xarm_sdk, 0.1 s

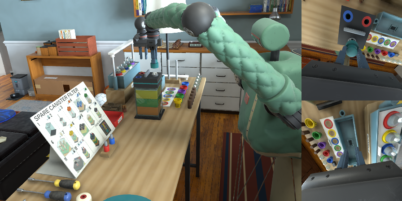R 646 -536 276, 0 0 -100, 95 -31 0, 22. L 598 -252 327, -1 0 -100, -30 -95 0, 32. Base. Camera 699 1215 717, -4 -92 -39, -100 7 -5
right.set_servo_cartesian([646.4, -535.9, 275.6, 180.0, -0.2, 72.0])
right.set_gripper_position(166)
left.set_servo_cartesian([598.3, -252.4, 327.3, 180.0, 0.3, -17.5])
left.set_gripper_position(247)
base.move(0.0, 0.0, 0.0)

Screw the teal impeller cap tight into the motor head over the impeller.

right.set_servo_cartesian([646.6, -535.7, 275.6, 179.9, -0.2, 72.1])
left.set_servo_cartesian([597.9, -252.2, 324.0, 180.0, 0.3, -17.5])
left.set_gripper_position(200)
